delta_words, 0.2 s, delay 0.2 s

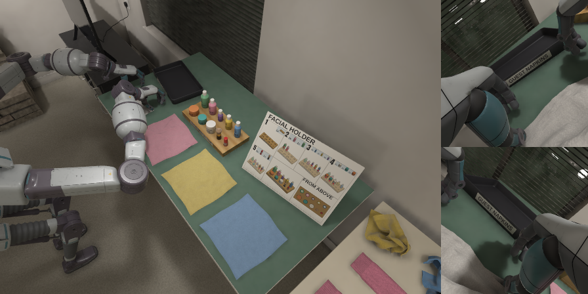R -372 1027 1083, 15 98 10, 67 -18 72, 40, tips 21 28 153, 30 89 154, 6 88 155. L -510 1027 1247, 14 98 11, -87 17 -45, 40, tips 22 -28 153, 30 -88 154, 6 -88 155. Base. Camera 1054, -1 80 60, 100 1 0

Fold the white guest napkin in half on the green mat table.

R left 2 up 38 near 3 tipnear 1 tipleft 1 open 1t500499500i500500500m500500500 L left 4 up 33 near 4 tipnear 1 tipleft 2 open 1t499500500i500499500m500499499 B500500500
